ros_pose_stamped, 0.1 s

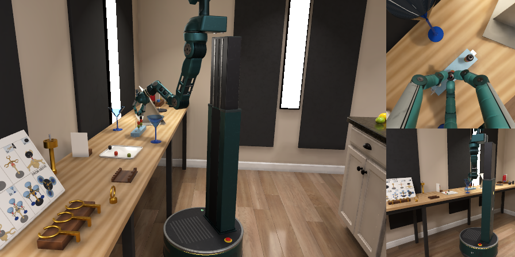R 302 -472 151, 20 -37 -91, -95 15 -27, 12, tips 0 -15 153, 13 8 153, -12 7 152. Base. Camera 775 1612 593, -38 -89 -25, -92 39 1
pose: {position: {x: 0.3016, y: -0.4716, z: 0.1509}, orientation: {x: 0.616, y: -0.757, z: 0.212, w: 0.042}}
gripper: {position: 0.0125}
thumb: {thumb_x: 0.0000, thumb_y: -0.0149, thumb_z: 0.1528}
index: {index_x: 0.0134, index_y: 0.0077, index_z: 0.1529}
middle: {middle_x: -0.0115, middle_y: 0.0066, middle_z: 0.1520}
base: {forward: 0.0000, left: 0.0000, turn_left: 0.000}

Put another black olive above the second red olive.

pose: {position: {x: 0.3013, y: -0.4710, z: 0.1397}, orientation: {x: 0.616, y: -0.757, z: 0.212, w: 0.042}}
gripper: {position: 0.0000}
thumb: {thumb_x: 0.0000, thumb_y: -0.0100, thumb_z: 0.1508}
index: {index_x: 0.0082, index_y: 0.0046, index_z: 0.1507}
middle: {middle_x: -0.0092, middle_y: 0.0065, middle_z: 0.1510}
